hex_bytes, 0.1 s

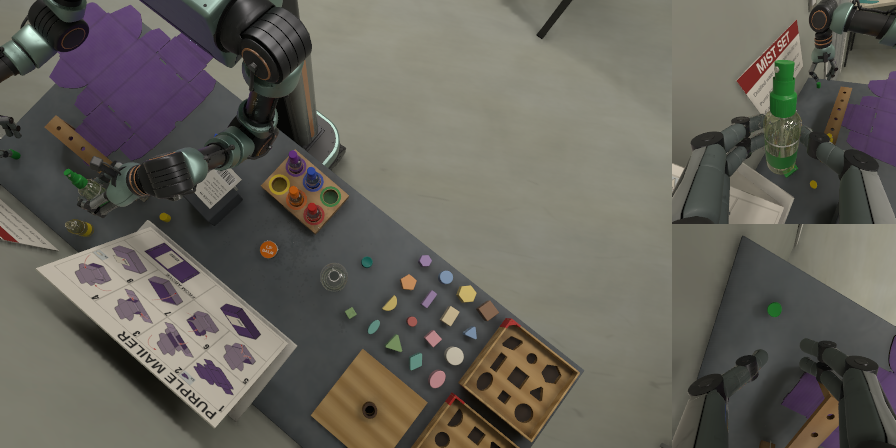R -857 1204 422, 0 100 1, 16 -1 99, 34, tips 0 -26 146, 12 25 146, -12 25 146. L -489 947 230, -84 55 1, 20 29 93, 31, tips 0 22 144, 12 -26 147, -12 -26 147. Base. Camera 1303, 0 99 17, 100 0 0

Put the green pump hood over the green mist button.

7FE8117F9800800800BA180080080080080080080080080080A80F7FA800800800E0C8008008008008008008008008007F6801800
